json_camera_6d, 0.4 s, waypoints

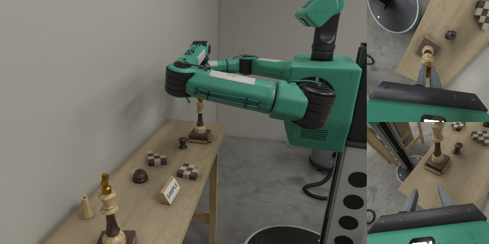R 58 -123 1458, 30 88 -36, -92 17 -37, 50. L 79 -126 1247, 2 93 36, -100 4 -6, 10. Camera 553, -2 -93 -36
{"right": {"position": [0.058, -0.123, 1.458], "rotation": [0.265, -0.439, -0.859, -0.915, 0.166, -0.367], "gripper": 0.050}, "left": {"position": [0.079, -0.126, 1.247], "rotation": [0.077, 0.357, -0.931, -0.997, 0.045, -0.065], "gripper": 0.010}}

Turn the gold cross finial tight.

{"right": {"position": [0.058, -0.123, 1.458], "rotation": [0.265, -0.438, -0.859, -0.915, 0.167, -0.367], "gripper": 0.050}, "left": {"position": [0.079, -0.125, 1.248], "rotation": [0.076, 0.357, -0.931, -0.997, 0.044, -0.065], "gripper": 0.043}}
